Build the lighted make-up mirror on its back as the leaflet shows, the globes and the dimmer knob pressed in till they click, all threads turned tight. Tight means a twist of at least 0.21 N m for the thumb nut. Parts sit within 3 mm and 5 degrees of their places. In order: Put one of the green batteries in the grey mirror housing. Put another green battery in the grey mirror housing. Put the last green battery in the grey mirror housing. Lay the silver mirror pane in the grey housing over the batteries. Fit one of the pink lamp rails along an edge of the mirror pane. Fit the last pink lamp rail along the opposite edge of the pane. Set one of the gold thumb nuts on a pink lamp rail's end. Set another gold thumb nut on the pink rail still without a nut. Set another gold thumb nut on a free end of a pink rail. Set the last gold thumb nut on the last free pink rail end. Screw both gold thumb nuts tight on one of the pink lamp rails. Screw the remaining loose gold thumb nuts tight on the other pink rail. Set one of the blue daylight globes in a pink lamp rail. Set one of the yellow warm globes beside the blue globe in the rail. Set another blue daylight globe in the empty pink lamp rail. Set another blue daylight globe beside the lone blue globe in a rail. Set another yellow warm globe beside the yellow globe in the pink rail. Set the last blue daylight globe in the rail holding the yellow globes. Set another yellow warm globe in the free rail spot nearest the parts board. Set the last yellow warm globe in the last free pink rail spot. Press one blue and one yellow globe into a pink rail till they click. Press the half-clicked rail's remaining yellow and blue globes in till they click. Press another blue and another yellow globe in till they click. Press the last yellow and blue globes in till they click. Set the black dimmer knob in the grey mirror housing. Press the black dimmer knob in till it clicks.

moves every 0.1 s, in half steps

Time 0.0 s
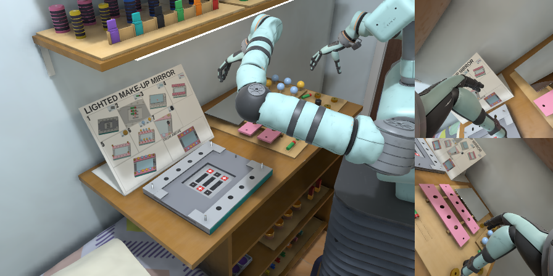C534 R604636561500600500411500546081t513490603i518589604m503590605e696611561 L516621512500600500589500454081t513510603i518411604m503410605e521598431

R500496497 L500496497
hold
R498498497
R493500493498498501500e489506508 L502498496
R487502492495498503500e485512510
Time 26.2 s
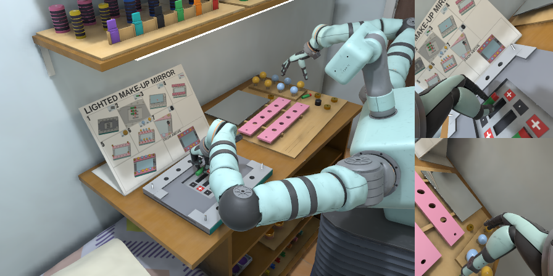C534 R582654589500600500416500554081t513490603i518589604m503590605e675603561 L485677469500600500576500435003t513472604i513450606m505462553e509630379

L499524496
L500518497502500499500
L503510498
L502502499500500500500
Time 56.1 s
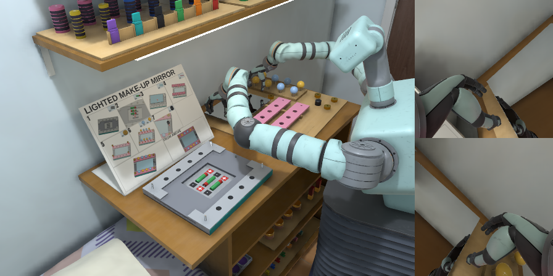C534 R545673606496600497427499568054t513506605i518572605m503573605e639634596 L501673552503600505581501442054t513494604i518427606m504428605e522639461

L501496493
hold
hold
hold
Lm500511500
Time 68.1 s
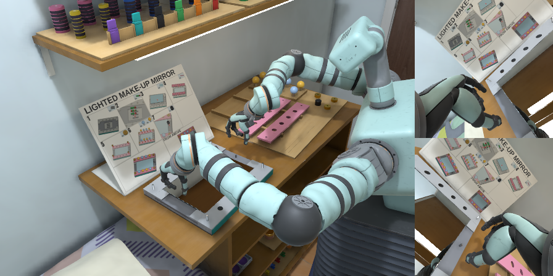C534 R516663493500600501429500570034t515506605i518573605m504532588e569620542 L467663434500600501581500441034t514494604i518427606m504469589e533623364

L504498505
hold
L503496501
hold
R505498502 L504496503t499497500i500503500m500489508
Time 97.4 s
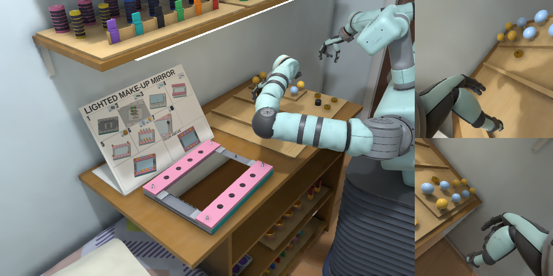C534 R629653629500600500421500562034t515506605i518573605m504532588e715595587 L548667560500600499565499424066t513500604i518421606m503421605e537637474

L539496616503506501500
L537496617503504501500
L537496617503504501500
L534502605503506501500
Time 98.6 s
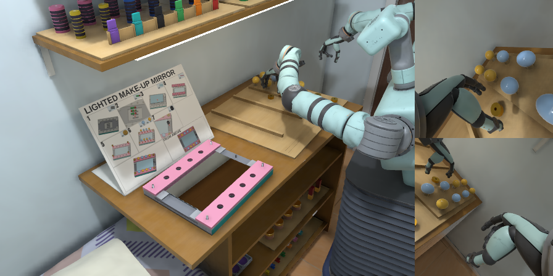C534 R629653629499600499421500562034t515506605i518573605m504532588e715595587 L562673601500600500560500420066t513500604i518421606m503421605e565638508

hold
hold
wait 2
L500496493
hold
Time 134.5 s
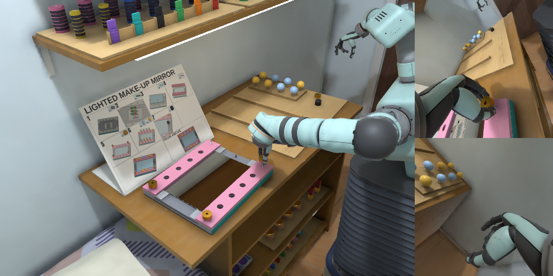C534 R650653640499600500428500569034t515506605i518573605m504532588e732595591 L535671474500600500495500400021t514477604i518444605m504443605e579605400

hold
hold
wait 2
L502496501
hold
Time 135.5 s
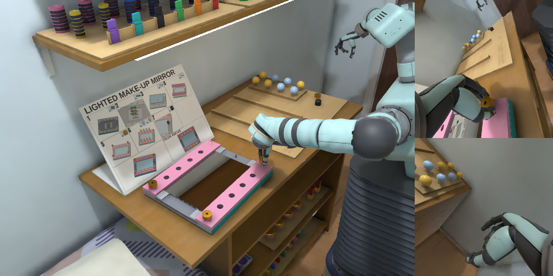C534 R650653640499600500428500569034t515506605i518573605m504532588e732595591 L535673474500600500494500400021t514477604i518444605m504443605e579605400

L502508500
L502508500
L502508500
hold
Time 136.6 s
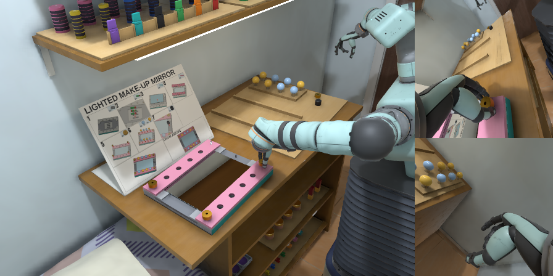C534 R650653640499600500428500569034t515506605i518573605m504532588e732595591 L535675474500600500494500400020t514477604i518445605m504443605e578605401

Lt500499500i500500501m500500501
Lt500501500i500499500m500499500
Lt500501500i500498500m500498500
Lt500502500i500498500m500497500
Lt500502500i500497500m500497500
Lt500507500i500494500m500494500
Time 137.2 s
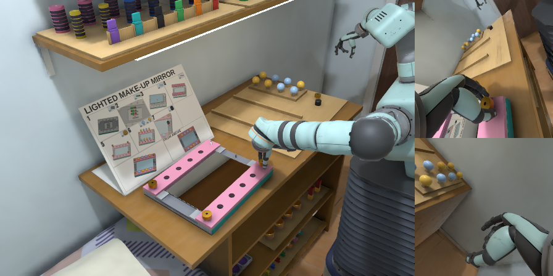C534 R650653640499600500428500569034t515506605i518573605m504532588e732595591 L535675474500600500494500400027t513480604i518442605m503440605e578605401

Lt500506500i500494500
hold
hold
Li500499500
hold
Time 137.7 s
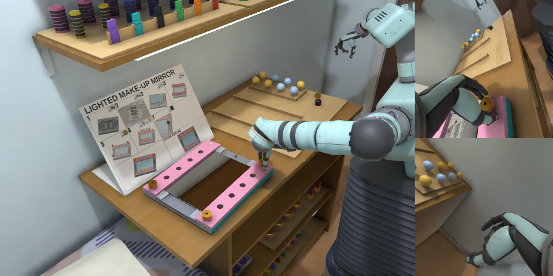C534 R650653640499600500428500569034t515506605i518573605m504532588e732595591 L535675474500600500494500400038t513486604i518436605m503436605e578605401

L501486498
L501468498500500498500
L513460520500504498500
L533466554500510500500
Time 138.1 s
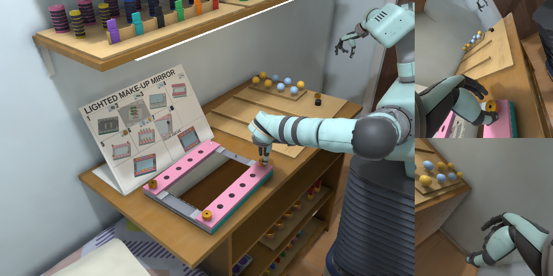C534 R650653640499600500428500569034t515506605i518573605m504532588e732595591 L536670475500600500493500400038t513486604i518436605m503436605e578605401

L551478585500516500500
L563492602500520500500
L569500609502518500500
L570502613502516500500
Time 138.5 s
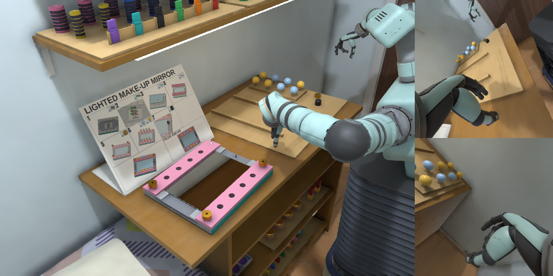C534 R650653640500600500428500569034t515506605i518573605m504532588e732595591 L549668497500600499480499402038t513486604i518436605m503436605e566611407

L570502613502514500500
L570502613502512500500e396584601
L570500613502508500500e410570624
L570500615502506500500e426556641
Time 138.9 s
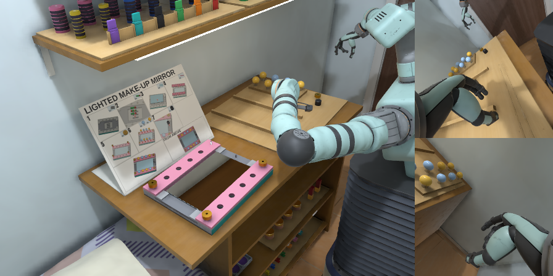C534 R650653640500600500428500569034t515506605i518573605m504532588e732595590 L565669521500600499472499404038t513486604i518436605m503436605e544628428

L570502615e447538648
L570502615e466526652
L572500612502498501500
L571502611502496500500
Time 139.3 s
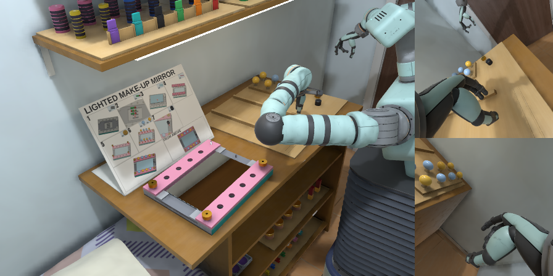C534 R650653640500600500428500569034t515506605i518573605m504532588e732595590 L580669547500600499471499404038t513486604i518436605m503436605e537634462

L572502612502492500500
L570504613502490501500
L569504611502488501500
L569502611502484500500
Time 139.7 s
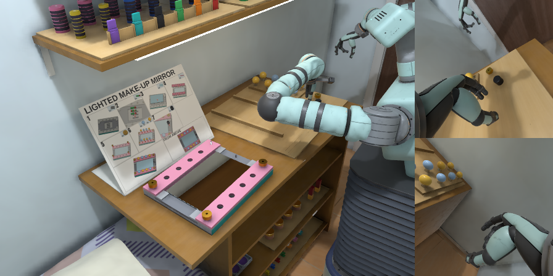C534 R650653640500600500428500569034t515506605i518573605m504532588e732595590 L596671572501600499478499402038t513486604i518436605m503436605e544633492

L567502609502482501500
L564502606502480501500
L553506586502482501500
L536512557502488501500
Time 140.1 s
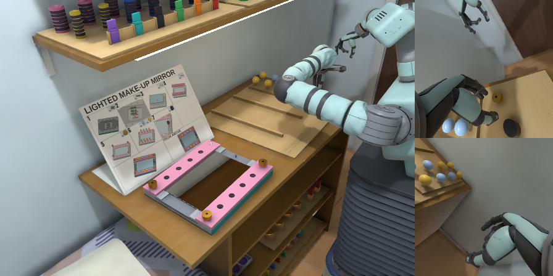C534 R651653640499600500428500569034t515506605i518573605m504532588e732595590 L609671593501600499490499400038t513486604i518436605m503436605e560631515

L519512528
L506506509502498500500
L500500502502498500500
hold
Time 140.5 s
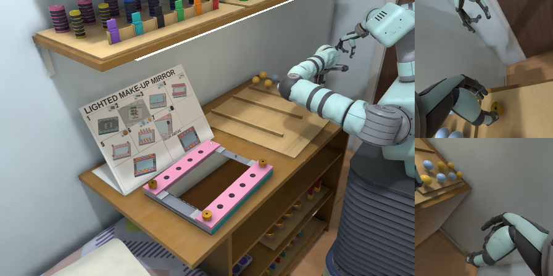C534 R650653640500600500428500569034t515506605i518573605m504532588e732595590 L613674599501600499495499400038t513486604i518436605m503436605e564632518

hold
hold
hold
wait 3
L499496496
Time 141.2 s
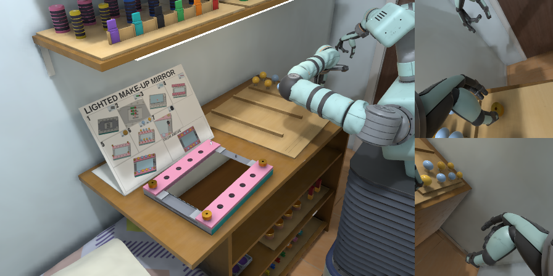C534 R650653640499600499428500569034t515506605i518573605m504532588e732595590 L613674599501600500495500400038t513486604i518436605m503436605e564632518

hold
L501498496
L501498496
hold
L501506496
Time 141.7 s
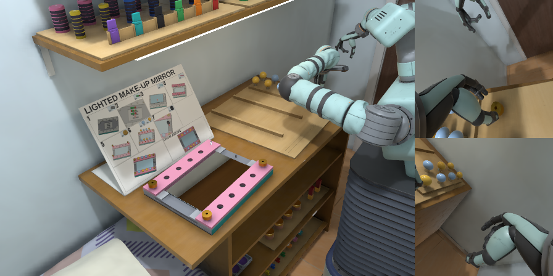C534 R650653640499600499428500569034t515506605i518573605m504532588e732595590 L613674599500600500495500400038t513486604i518436605m503436605e564632518

L501524494
L501534494502502501500
L499534496
L500524498
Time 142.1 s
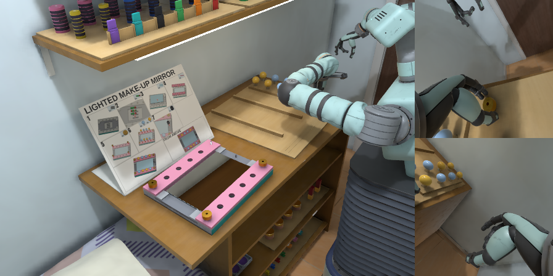C534 R650653640499600499428500569034t515506605i518573605m504532588e732595590 L613681598500600500494500400038t513486604i518436605m503436605e563637517

L501510498
hold
hold
L499496496
Lt499494500i500505500m500506500
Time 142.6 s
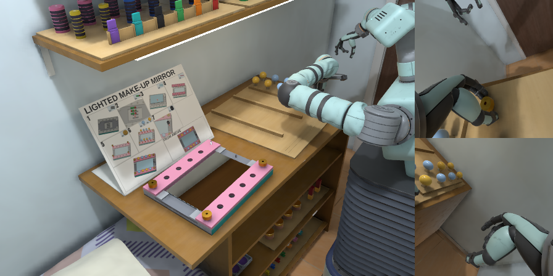C534 R650653640499600500428500569034t515506605i518573605m504532588e732595590 L613682598500600500494500400038t513486604i518436605m503436605e563638517

Lt499489500i500511500m500511500
Lt500498500i500501500m500501500
Lt501493499i500504499m500502499
Lt500501500i500503500m500501500
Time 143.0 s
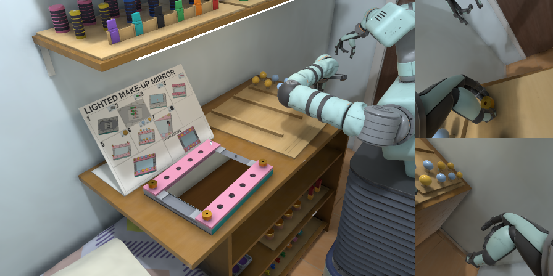C534 R650653640499600499428500569034t515506605i518573605m504532588e732595590 L613682598500600500494500400027t513480604i518441605m503440605e563638517

Lt500501500i500504500m500501500
Lt500501500i500499500
Lt501492498i499501499m500501499
Lt501490498i499504499m500503499
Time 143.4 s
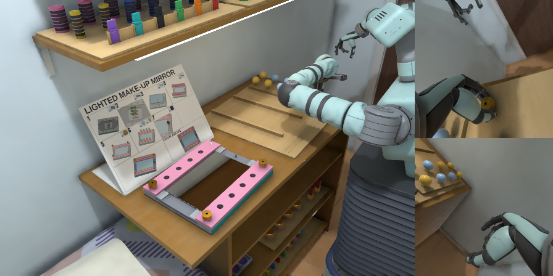C534 R650653640499600499428500569034t515506605i518573605m504532588e732595590 L613682598500600500494500400025t513480604i518443605m503442605e563638517

Lt500492499i500503500m500502500
L500494498i500505499m500503499
L500490498t500493499i500506499
L501478498t500491498m500504499
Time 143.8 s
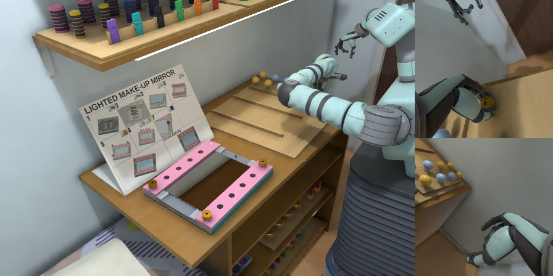C534 R650653640499600499428500569034t515506605i518573605m504532588e732595590 L613682598500600500494500400022t513477604i518443605m503442605e563637517

L501460498
L484452485t501489497i500507498m500505499
L456458463t501488497i500508498
L430470440t501487496i500509497m500506498
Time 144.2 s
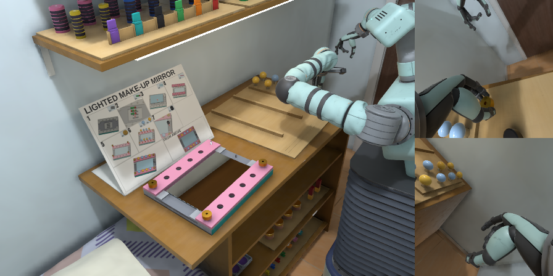C534 R651653640499600499428500569034t515506605i518573605m504532588e732595590 L608673595500600501494501400021t513477604i518444605m503443605e559633514

L413482428t501485496i499509497
L405492422i499510497
L403496420m501506498
L403494420
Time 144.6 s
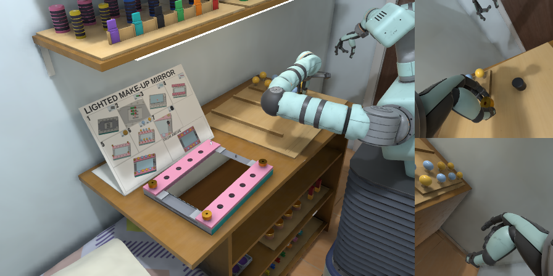C534 R650653640499600499428500569034t515506605i518573605m504532588e732595590 L587671579500600501494501400021t513477604i518445605m503443605e545633494

L403494420
L401496419
L401494419
L403494420
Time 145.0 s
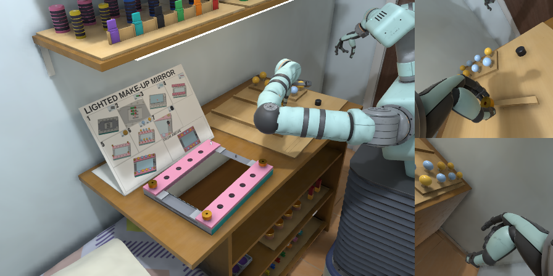C534 R650653640499600499428500569034t515506605i518573605m504532588e732595590 L568671564500600501494501400021t513477604i518445605m504443605e537634470

L403496420
L401496421
L403494420
L403494422
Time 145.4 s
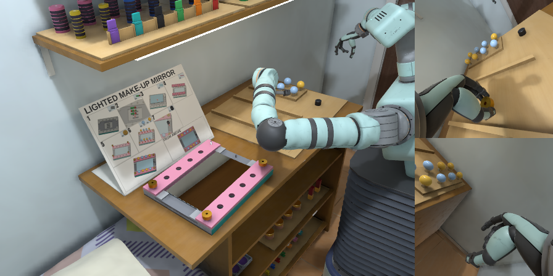C534 R650653640499600499428500569034t515506605i518573605m504532588e732595590 L543670545500600501494501400021t513477604i518445605m504443605e537634449

L403494422
L403494422
L403494422
L405494422
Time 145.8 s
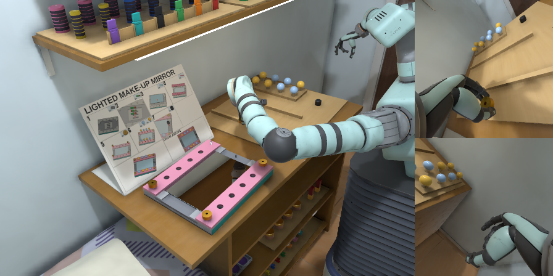C534 R650653640499600500428500569034t515506605i518573605m504532588e732595590 L521669529500600501494501400021t513477604i518445605m504443605e540633436

L405494422
L408496425
L414496430
L434502446
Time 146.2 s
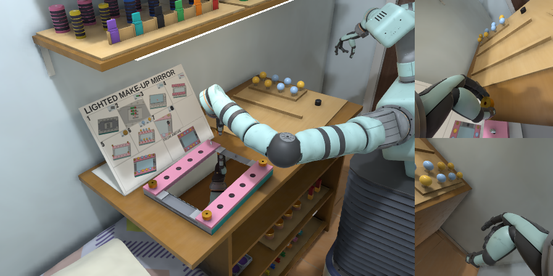C534 R650653640499600500428500569034t515506605i518573605m504532588e732595590 L499669512501600501494501400021t513477604i518445605m504443605e541634433

L462512468
L484512485
L497504495
hold
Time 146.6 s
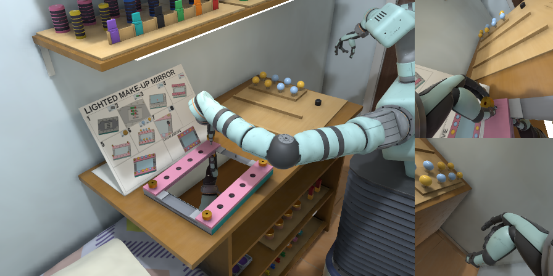C534 R650653640499600500428500569034t515506605i518573605m504532588e732595590 L493671508500600501494501400021t513477604i518445605m504443605e541636434

hold
hold
L502498500t502484495
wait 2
L502496500
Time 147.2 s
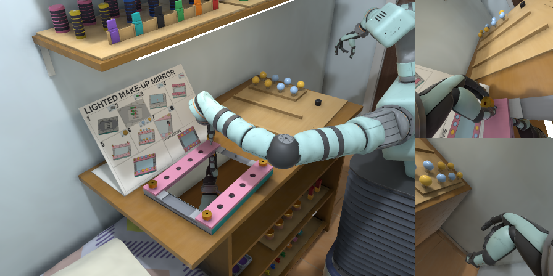C534 R650653640499600500428500569034t515506605i518573605m504532588e732595590 L494671508500600501494501400020t513477604i518445605m504443605e541636434

hold
hold
L504496501
hold
hold
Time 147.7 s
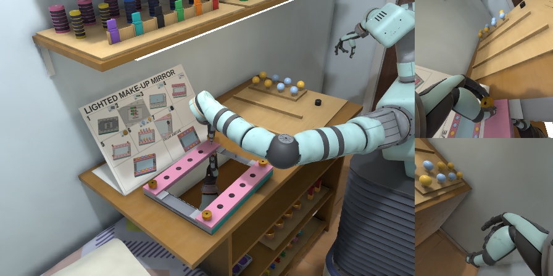C534 R650653640499600500428500569034t515506605i518573605m504532588e732595590 L494671508500600500494500400020t513477604i518445605m504443605e541636434

hold
L501502498
L503506497
L504508499
L502506500
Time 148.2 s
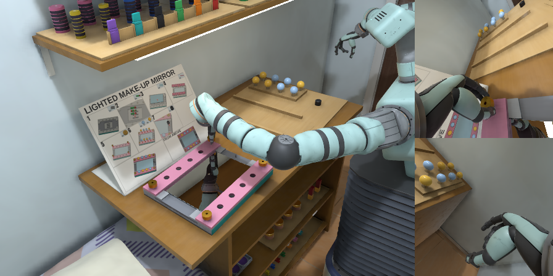C534 R650653640499600500428500569034t515506605i518573605m504532588e732595590 L494673508500600501494501400020t513477604i518445605m504443605e541636433

L501506498
L501510498
hold
hold
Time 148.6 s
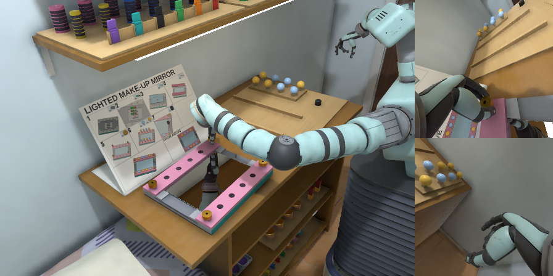C534 R651653640499600500428500569034t515506605i518573605m504532588e732595591 L494674508500600501494501400020t514477604i518445605m504443605e541637433

L500506498
hold
hold
hold
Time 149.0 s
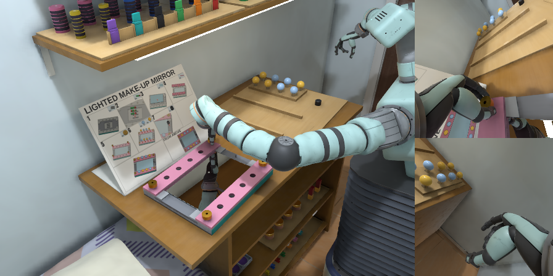C534 R650653640500600500428500569034t515506605i518573605m504532588e732595591 L494675508500600500494500400020t514477604i518445605m504444605e541637433

hold
Lt499484496i500508498
Lt499488497i500506498m500504499
Lt500496499i500502500m500501500
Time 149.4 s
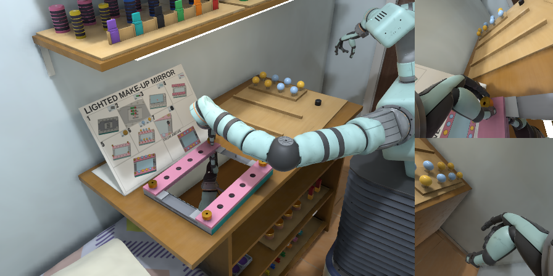C534 R650653640499600500428500569034t515506605i518573605m504532588e732595590 L494675508500600500494500400020t514477604i518446605m504444605e541637433

Lt501500500i499499500m500499500
Lt501501500i499498500m500499500
Lt500501500i500498500m500498500
Lt500502500i500498500m500497500
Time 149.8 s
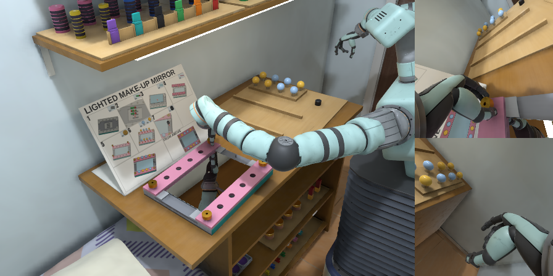C534 R650653640499600500428500569034t515506605i518573605m504532588e732595590 L494675508500600500494500400024t515480605i518443605m503442605e541637433

Lt499505500i500495500m500495500
Lt499506500i500494500m500495500
Lt498504500
hold
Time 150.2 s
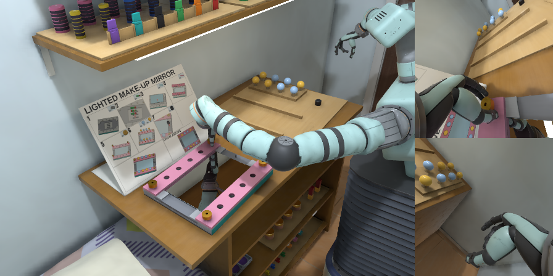C534 R650653640499600500428500569034t515506605i518573605m504532588e732595590 L494675508500600501494501400035t514485605i518438605m503437605e541637433

L502494500
L502482500
L501470498
L501464498
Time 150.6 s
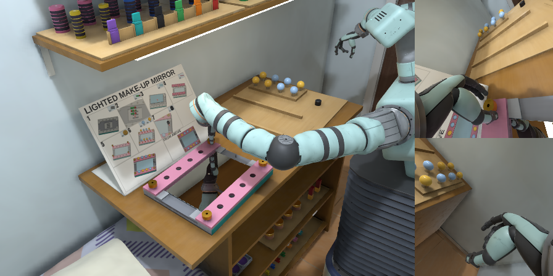C534 R650653640499600500428500569034t515506605i518573605m504532588e732595590 L494672508500600500494500400036t513485605i518437605m503437605e541636434

L502466500
L502480500
hold
hold
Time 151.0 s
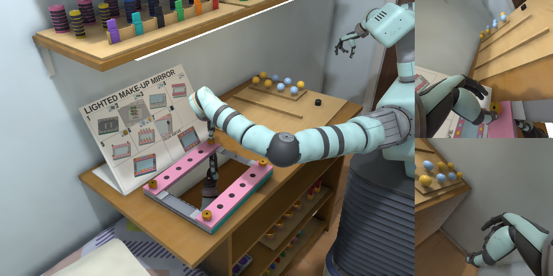C534 R650653640499600500428500569034t515506605i518573605m504532588e732595590 L494668508500600501494501400036t513485605i518437605m503437605e541635434

hold
B497504500
B493512500
L503496493 B488521500
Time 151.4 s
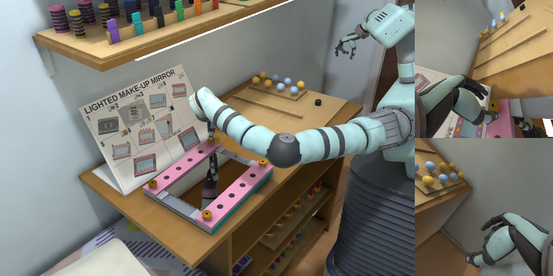C534 R650654639499600499428500569034t515506605i518573605m504532588e732595588 L494668507500600500494500400036t513485605i518437605m503437605e541635431

B484529500
B479537501
B476543501
B473548501
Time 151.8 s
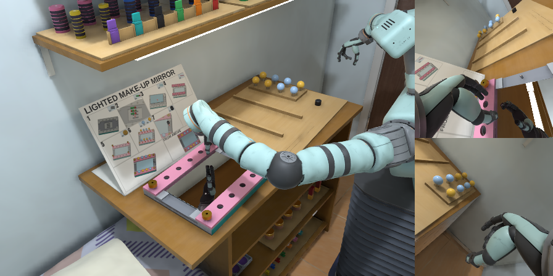C534 R646653617499600500427500569034t515506605i518573605m504532588e729595570 L490668484500600500494500400036t513485605i518437605m503437605e538635413

B470552501
B468555501
B468557501
B467558501
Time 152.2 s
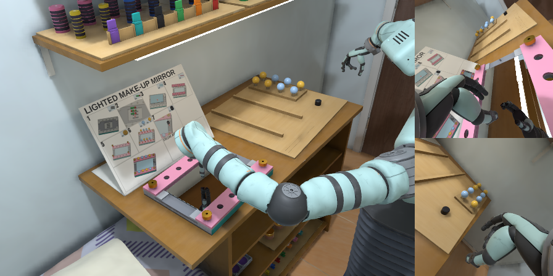C534 R642653588499600500427500569034t515506605i518573605m504532588e724595542 L486668455500600501495501400036t513485605i518437605m503437605e534635385

B467557501
B469554501
B472550501
B474546501
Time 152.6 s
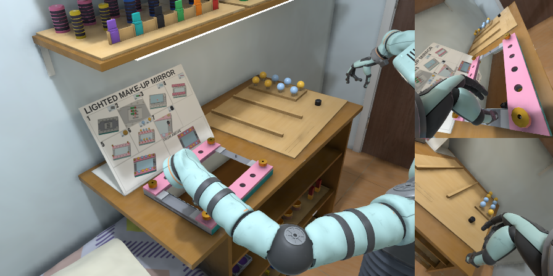C534 R637653560500600500427500568034t515506605i518573605m504532588e720595515 L481668427500600501495501400036t513485605i518437605m503437605e530635357

B477540501
B481534500
B485526500
B490518501
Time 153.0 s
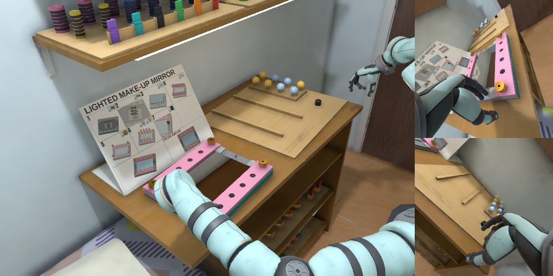C534 R634653546500600500427500568034t515506605i518573605m504532588e717595497 L479668412500600501495501400036t513485605i518437605m503437605e527635339

B495509501
hold
hold
hold
